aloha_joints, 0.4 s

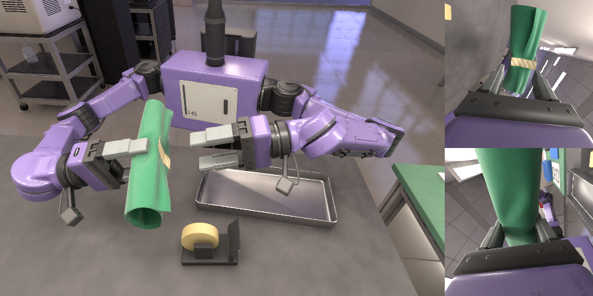R joints 81 23 115 66 144 82 1, 546 35 255, -34 93 17, -23 10 -97, 61. L joints 82 68 122 111 123 50 51, 511 123 264, 33 -93 -18, 22 -11 97, 60. Torso joints 627. Base. Camera 829 254 566, -73 -21 -65, -29 96 1
[1.434, 1.185, 2.137, 1.943, 2.149, 0.878, 0.884, 0.64, 1.419, 0.409, 2.015, 1.155, 2.520, 1.438, 0.012, 0.65, 0.627, 0.000, 0.000, 0.000]

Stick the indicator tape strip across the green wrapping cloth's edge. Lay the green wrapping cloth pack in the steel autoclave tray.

[1.433, 1.186, 2.138, 1.944, 2.149, 0.878, 0.884, 0.64, 1.418, 0.409, 2.016, 1.157, 2.522, 1.435, 0.012, 0.55, 0.627, 0.000, 0.000, 0.051]
